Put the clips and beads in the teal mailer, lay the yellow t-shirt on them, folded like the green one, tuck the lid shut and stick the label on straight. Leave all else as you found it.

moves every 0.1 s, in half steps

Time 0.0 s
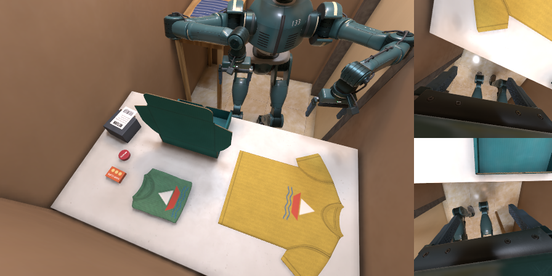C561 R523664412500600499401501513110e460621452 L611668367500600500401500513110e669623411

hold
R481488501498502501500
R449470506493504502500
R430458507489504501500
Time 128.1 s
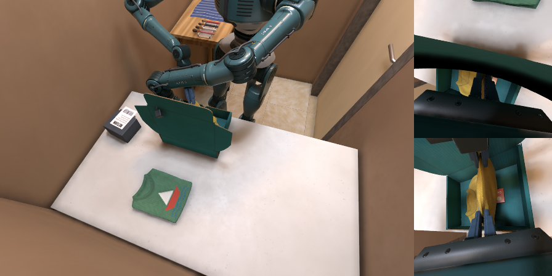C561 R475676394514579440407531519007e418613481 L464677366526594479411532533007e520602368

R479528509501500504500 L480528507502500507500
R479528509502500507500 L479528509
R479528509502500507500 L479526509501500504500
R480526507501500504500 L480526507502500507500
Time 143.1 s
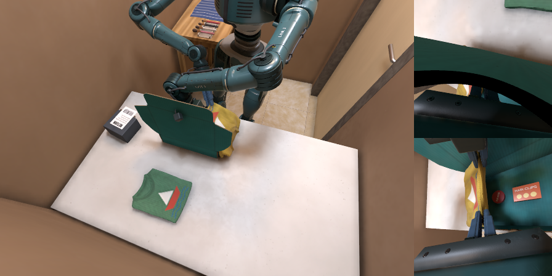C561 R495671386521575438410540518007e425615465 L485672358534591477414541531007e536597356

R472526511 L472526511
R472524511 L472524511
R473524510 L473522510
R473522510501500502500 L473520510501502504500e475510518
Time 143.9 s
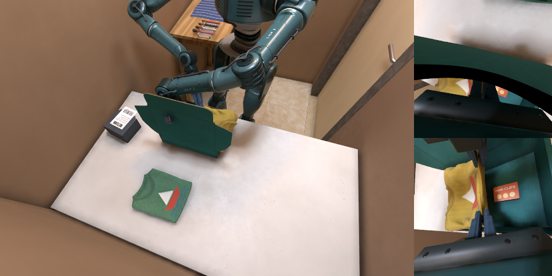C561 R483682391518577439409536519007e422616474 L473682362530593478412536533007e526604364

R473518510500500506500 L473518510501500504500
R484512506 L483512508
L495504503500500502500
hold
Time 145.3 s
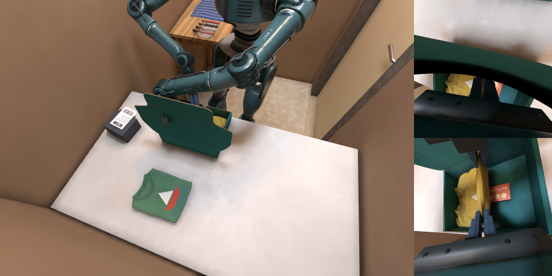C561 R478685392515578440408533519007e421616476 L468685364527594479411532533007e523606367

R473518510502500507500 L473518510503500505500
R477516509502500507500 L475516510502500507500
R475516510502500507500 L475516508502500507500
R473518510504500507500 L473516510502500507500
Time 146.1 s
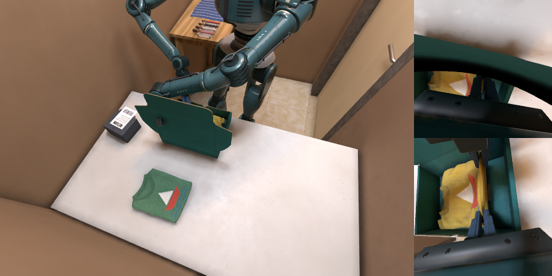C561 R467692397506582444404520520007e419615479 L456693368515597483408520534007e517612374

R475518510503500511500 L475518508503500511500
R475518510503500511500 L475520510504500509500
R484512506502500507500 L484512506502500507500
hold
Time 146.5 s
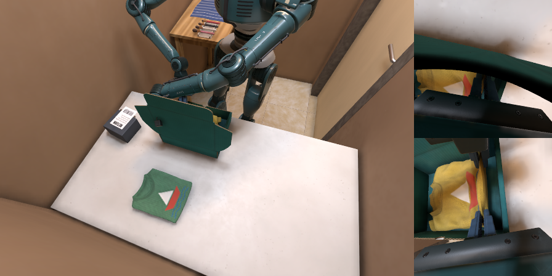C561 R462695398501584445403514521007e419615480 L452696370510598485407514534007e516614377

hold
L500500500
hold
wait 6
R502502500503500505508 L500502500501500502507
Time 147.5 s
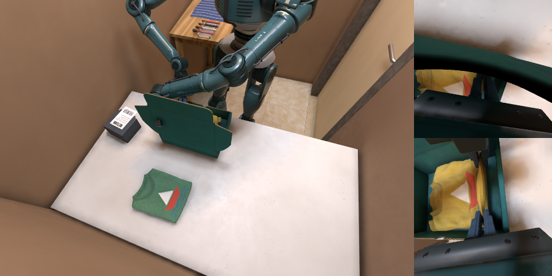C561 R463695398501584445403514521007e419615480 L452696370510598485407514534007e516614377

R502502500504500509514 L500502500502502507514
R502502500502498507500 L500502500502502507500
R500500500501498504500 L500500500502500507500
hold
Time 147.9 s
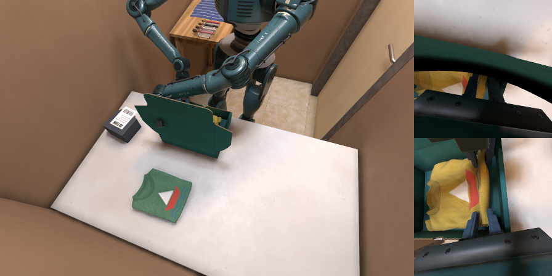C561 R463695398497585447403509520021e420615478 L452696370505599487407509535021e519614374

L500498498
hold
hold
hold
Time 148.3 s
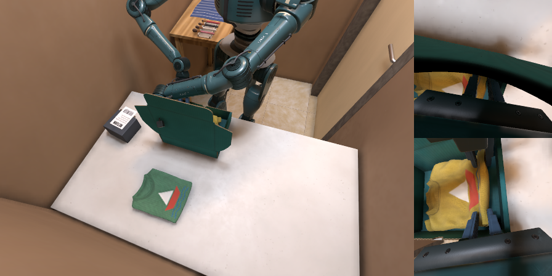C561 R463695398497585447402509520021e420615478 L452696370504599487407509535021e519614374

R500480500501502502500 L498482501e500484494
R498462501501502504505 L495464503501500502504e504474485
R494456500501500504500 L495458503501500504500e507474481
R491460502501500504507 L493460502501500504505
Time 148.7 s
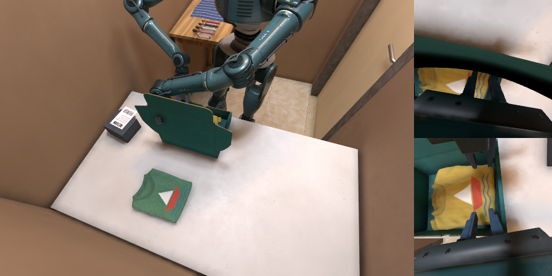C561 R462688398494585447402506521029e419611477 L452689371502599487407506535029e520610371

R496462501503500505500 L495462503503500505500
R502462500503500505500 L501462502
R511462499 L513462499501500502500
R517462496500500502503 L519462497501500502503
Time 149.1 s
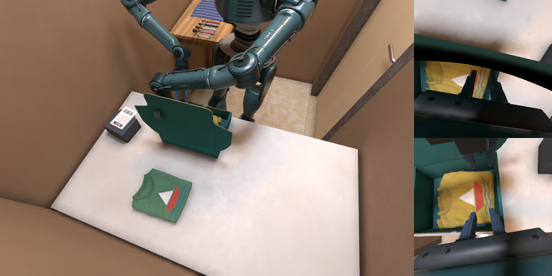C561 R462680399491585449402503521029e418606476 L452681371500599489406504535029e523606367

R521464497 L519466497
R519468497 L517470496
R519468497502500500500 L519468497
R520464495501500502504 L521464497500500500503e520474480
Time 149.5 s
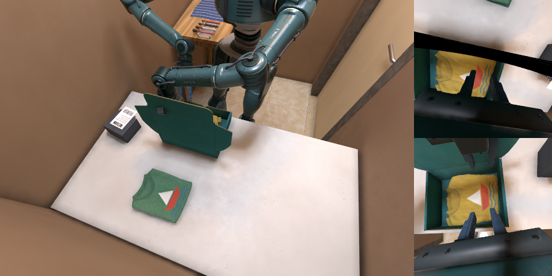C561 R468672398491585449402502521035e418603473 L457673370499599489406503535035e528602362

R522462495 L521462497501500502500
R521464497 L522464495
R519464497 L521466497
R519468497501500502503 L519468497500500500503
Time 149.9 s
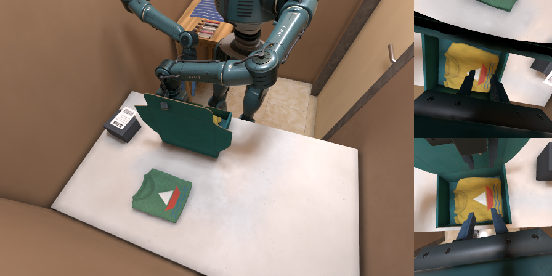C561 R472664397490585449402501521039e419599469 L462665369497599490406501535038e533597357

R519466497 L519466497
R519466497 L519466497
R513480499 L513480499502500500500
R504494499
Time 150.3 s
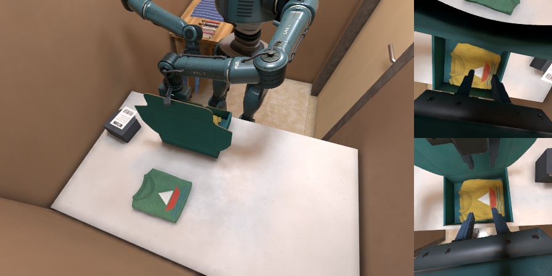C561 R475658397489586449402500521039e420596466 L465659369497599490406500535038e537594355

L500500500
hold
R500500502500502500497 L504498499500500500497
R494496507500504498500 L527492490500504502497
R489490512501506496500 L552484482499508504500e556482473
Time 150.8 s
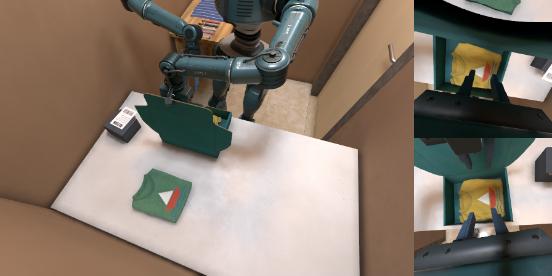C561 R475658397489586450403501522036e420596466 L467659368496599490407500536035e540593353

R486486515501508496500e492486516 L565480480501512504500
R486486515503510497497 L569478481501514502497
R484488513503512495500 L564478483501516502500
R485488511504514493500 L556480490501516504500
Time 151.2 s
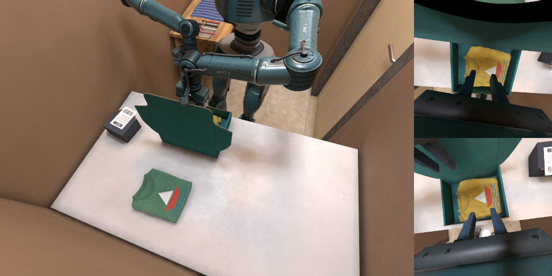C561 R472655401488587452405504530033e418594470 L482654364492599491411497546032e556590347

R486488505504518491500 L540480498500518506500
R487490501505524487500 L528482503500522506500
R488492497505526487500 L520484509503524505500
R489490495505526487497 L515484512503524505500
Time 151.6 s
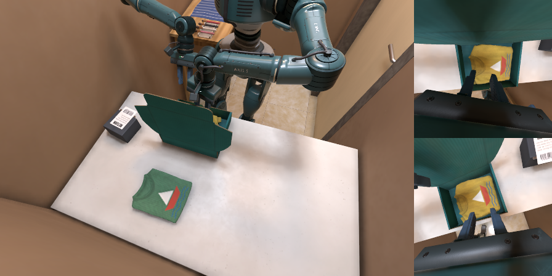C561 R469653401489590457411510545033e417593472 L489650365486599494420492559032e567588346

R489490495505526487497 L515482512502524507500
R489490495505526487500 L515482512502524507497
R489490495505526487500 L515484512500522506500
R489492495505524487500 L514484512500522506500
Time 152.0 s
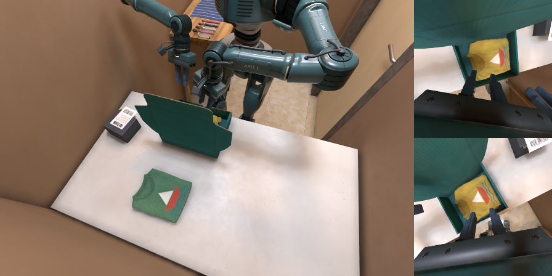C561 R467651400490592462422516560030e417593472 L492647367481598498431488571029e574588346

R489492493505524487500 L514484512502522507500
R489490493505526487500 L515484512502524507500
R489488495505526487500 L517484513502524507500
R491490496506526485500 L515482512502524509500
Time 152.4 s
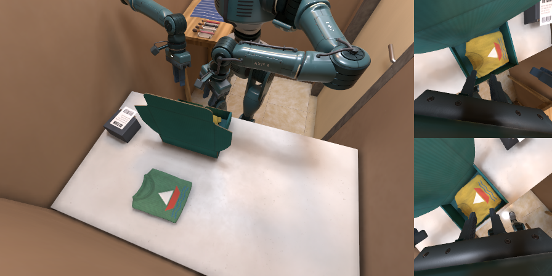C561 R465649399493594468437521575030e417593472 L495643370476597502445484582029e580588346

R491490496505526487500 L515482512500522508500
R491490496505524487497 L515484514500522506497
R491490494505524487500 L515484512502522507497
R489492493507524489500 L515484512502522507500
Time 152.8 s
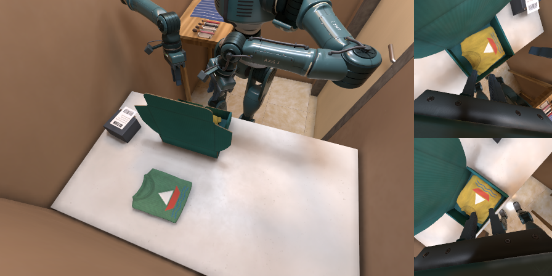C561 R462646398498596474457523587027e417593472 L499639373470595508463481591026e586587347

R495494497504516493500 L508490508501514502500
hold
L498500500500500500500
hold
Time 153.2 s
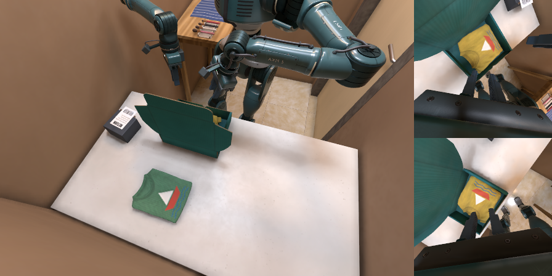C561 R461645397500597475464523591027e417593472 L500638374470595511469480593026e588587347

R500500500
R497500503 B500501502
R492500508500502500500 B500502504
R488500514 B501503507
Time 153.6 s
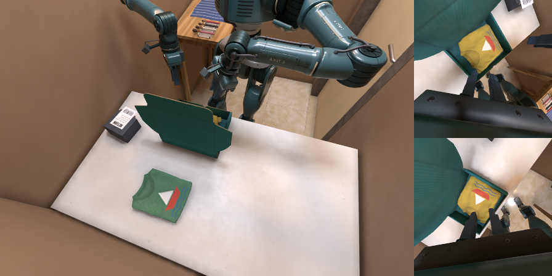C561 R461645397500597475464523591027e417593472 L501638374469595510469480593026e589587347

R485500519500504500500 B501505510
R481500524500506500500 B501506513
R478500529500506500500 B502507515
R473500532500506500500 B502508517
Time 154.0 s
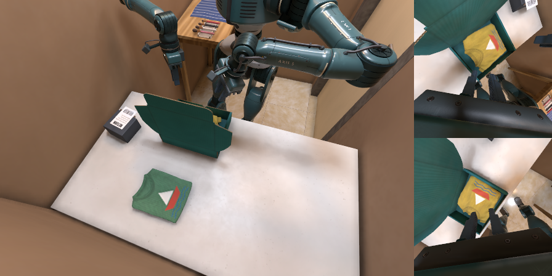C561 R461645398500597475464523590027e416593471 L506638370469595509465480592026e595587347

R470500536500508500500 L500500500 B502509519
R469500540502508500500 B502510521
R469500542502508500500 B502510522
R467500541500510500500 B502510522
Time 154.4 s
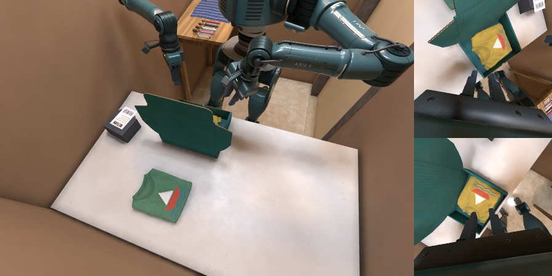C561 R461645397500597475464523590027e415593471 L515638365469595507460480589026e605587347

R466500543500510500500 B502510522
R466500543500508500500 B503511522
R467500541500508500500 B503510522
R470500538502508500500 B502510521
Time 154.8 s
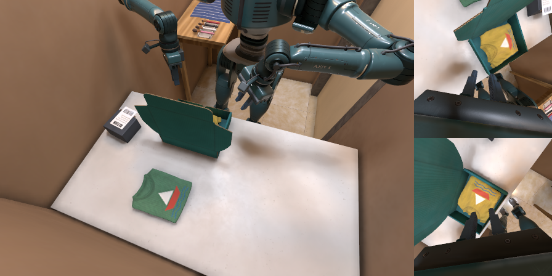C561 R461645397500597475464523590027e415593471 L524638360468595506454480587026e616587348

R472500538502508500500 B502509520
R473500534500508500500 B502508518
R476500529500506500500 B501507516
R479500526500506500500 B501507514
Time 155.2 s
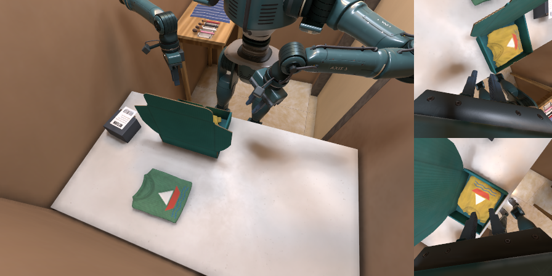C561 R462645397500597475464523590027e416593471 L534638356468595504449479583026e625587349

R484500523 B501506511
R486500515500504500500 B501504508
R491500510 B501502506
hold
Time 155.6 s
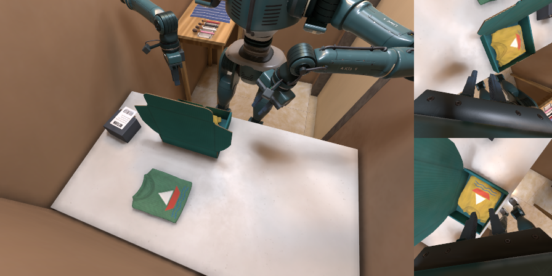C561 R462645397500597475464523590027e417592471 L538638354468595503447480582026e630587350

hold
R482494497502508490500 L496498493499512506500
R464488495505516479500 L491494487495522511500
R456486493506518475500 L489494485495526513500
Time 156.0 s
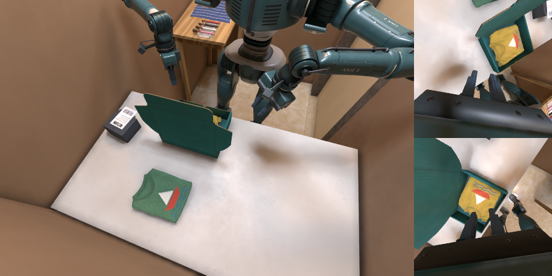C561 R458644397506597477471524593027e417592474 L537637353464593504454479586026e631588351

R456484493505518474500 L490494483494528515500
R454484492505518474500 L492492483494528515500
R453484492506518475500 L489492485494530515500
R454486492506518475500 L489494485494528515500
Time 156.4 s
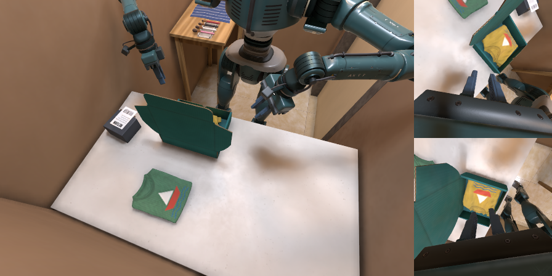C561 R448640395522595479489524596027e417591479 L535635349456589509477479595026e633590352

R457486491506518477500 L490494483495528513500
R459484492506518477500 L491494485495528513500
R457484489506518477500 L489494487495526513500
R459486483506518477500 L487494484495526513500
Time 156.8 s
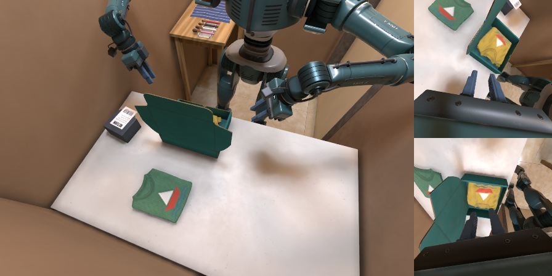C561 R439637393537591479506520598027e417592480 L533634346449585515499482598026e633592352

R461486474506518477500 L482494481494528515500
R459488459508518475500 L473496475490526514500e480506491
R459492442510518476500 L465498468488522514500e474504487
R463494435509516480500 L461498467488520514500e470506486
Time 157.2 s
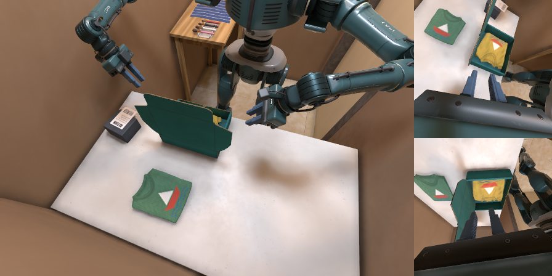C561 R431634386549585479521513597027e417592470 L528633342445581520518488598026e629593350

R467496434508514484500 L463500468491518512500e467508485
R470494430508514484500 L461498467491516512500
R472496433508514484500 L462500470489516510500
R482496456505510489500 L476500481492510506500
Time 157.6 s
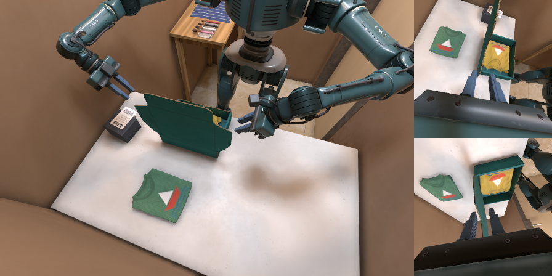C561 R423633369559577479533501594027e421594450 L519633334440577522533499594026e621595347

R493500486
hold
hold
R498502500
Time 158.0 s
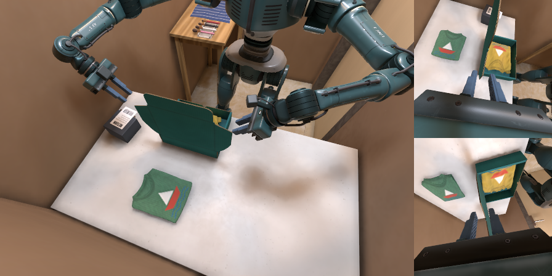C561 R422632368560577478535500594027e422594448 L518633333440577522534500594026e620595347

hold
L500500498
hold
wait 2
R509510496 L495512505
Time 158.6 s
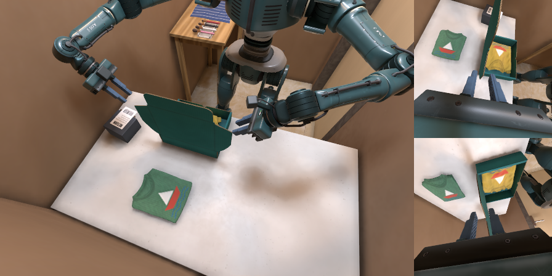C561 R422633368560577478535500594027e422594448 L518633333440577522534500594026e620595347

R517522492 L490524508
R521526491 L487530509502500500500
R521526491 L485528509
R520526493498498500500 L483528508
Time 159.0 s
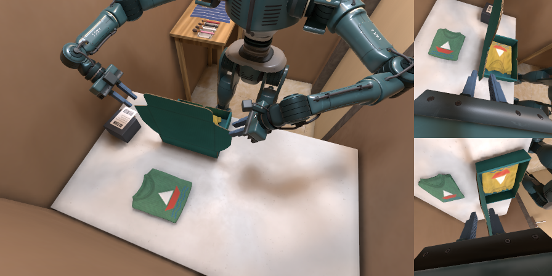C561 R426638366560577478535500594027e422597448 L515638334440576522534500594026e618598346

R520526493498498500497 L482526508500500500497
R520526493500500500500 L480526507
R520526493500500500484 L480526507500500500485
R520526493500500500500e501504496 L480526507
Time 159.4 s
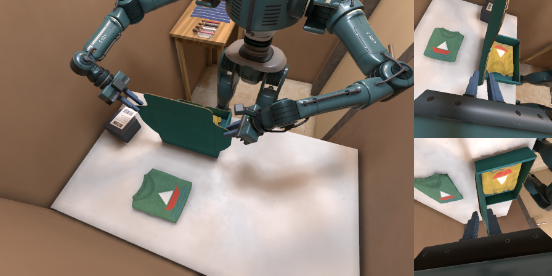C561 R431644364561576478534500594015e422599447 L511644336440576523534499594015e615601346

R518524492 L482524508
R512514495 L488516505
hold
hold
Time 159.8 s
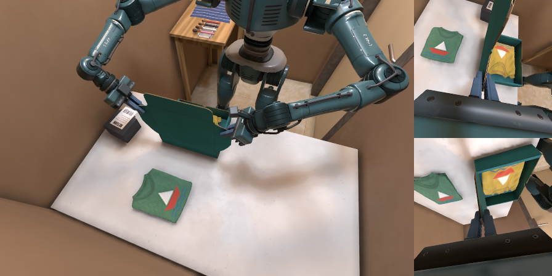C561 R433647363561577478534500594007e423600447 L508648337439576523534500594007e612603346

hold
hold
hold
L500498500
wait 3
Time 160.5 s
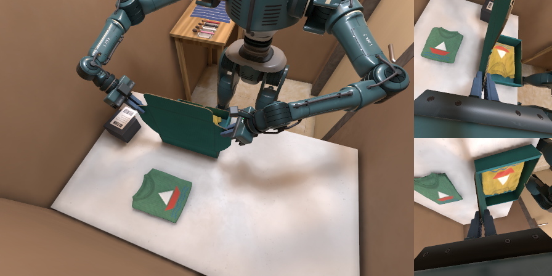C561 R433647363561577478534500594007e423600447 L508647337439576522534500594007e612602346

R503502503500514500500 L497502505498486500500
R505502505500528500500 L494504509498472500500
R506500510500534500500 L497502512500468500500e512486501
R504498507500534500500 L500500508500468500500e512484501
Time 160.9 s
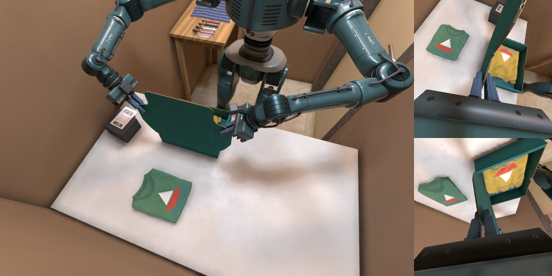C561 R434647364556576468549500587008e420600455 L507648339437577512519500598007e615601346

R504500507500532500500 L500500506500468500500e510486501
R507500506500532500497 L500500506500468500500
R507500506500532500500 L500500506500468500500
R507500504500532500500 L498500508500468500500
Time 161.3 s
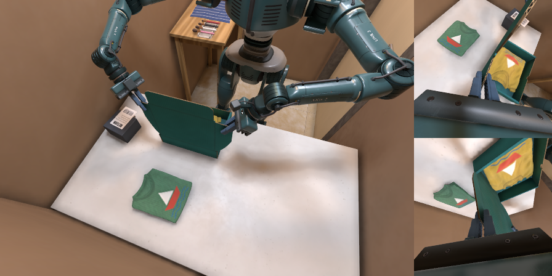C561 R435647366548577457567500575006e418598465 L508648340436577498498500600008e617599346

R505500503500532500504 L498502508500468498500
R505500505500532500500 L498500510500468500500
R507500504500532500500 L496500507500466500497
R508500502500532500500 L496500507500466500500
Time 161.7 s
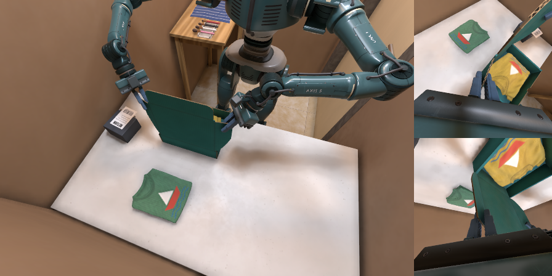C561 R436647367536576447583500556008e417597471 L508648342438577483474500597008e615600346

R508500502502534500500 L497500505500466500500
R507500504502534500500 L494500507500466500504
R507500504500532502500 L494500507500466500500e469508494
R508500502500532502500 L494500507502468500500
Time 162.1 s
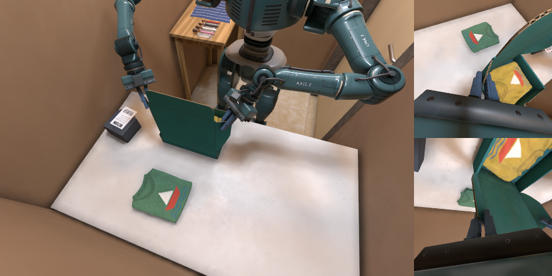C561 R438647368520577439595500532008e417595475 L507648343445576466448500586008e609603345

R508500500500532500500 L494500509500468498500
R508498500500530500500 L494500509500470498500
R504498499500520500500 L497502505500480500500
R502500499
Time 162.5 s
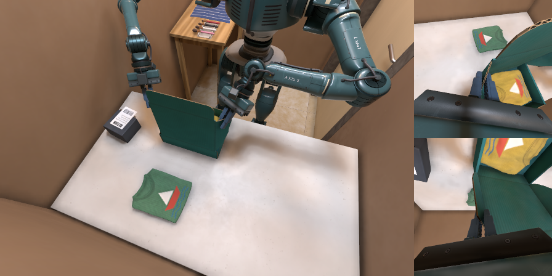C561 R439647368509577436599500513007e417595476 L506648344452576457433500574008e602605345

L500502502
hold
R502500499500502500500 L498502501500498500500
R506500501498514501500e500498500 L496504507500488500500
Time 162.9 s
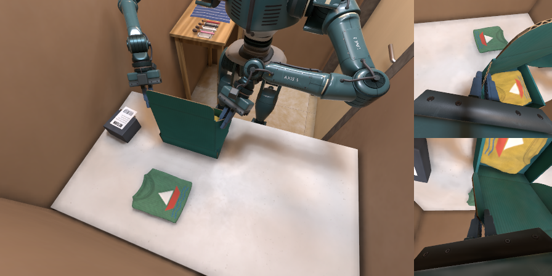C561 R439647368508577436599500512008e417595476 L506648344453576456432500573008e602605345

R511500505495526503500 L497506514498476500500
R512500503497530503500 L495504513498470500500
R511500499500532502500 L494504509500468500500
R509500496500532500500 L493502504500466500500
